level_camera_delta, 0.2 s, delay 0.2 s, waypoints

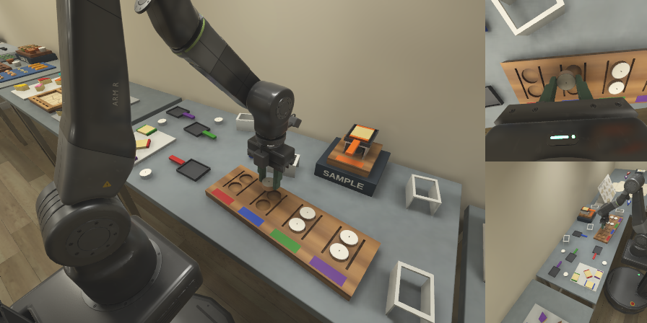R 48 443 468, 0 100 0, 73 1 -69, 37. Base. Camera 512, -3 62 78, 100 5 0

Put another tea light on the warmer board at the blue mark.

R513516488500500500497 B499500500
